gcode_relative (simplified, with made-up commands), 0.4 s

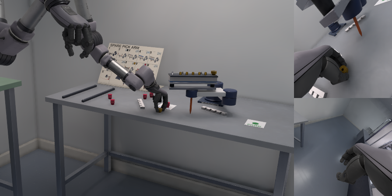R 480 -320 408, 1 0 -100, 100 -1 1, 32, tips 15 23 124, 23 71 125, 5 71 125, -11 40 66, -27 37 59. L 425 417 18, 1 0 -100, -34 -94 0, 22, tips 15 -28 124, 22 -63 125, 5 -65 126, -11 -40 65, -27 -38 59. Base. Camera 1105 -1107 564, -43 86 -28, 89 45 3

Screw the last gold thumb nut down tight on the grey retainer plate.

T1 G91 G1 X0.0 Y0.0 Z0.0 A0.0 B0.0 C0.0 S32.5
T2 G91 G1 X0.0 Y0.0 Z0.0 A0.0 B0.0 C0.0 S4.4
T2 M100 (thumb) 0.0 -4.1 -0.5
T2 M100 (index) -1.2 3.8 -0.7
T2 M100 (middle) 0.0 3.2 -1.5
T2 M100 (ring) 0.0 0.0 -2.8
T2 M100 (little) 0.1 0.1 -3.2
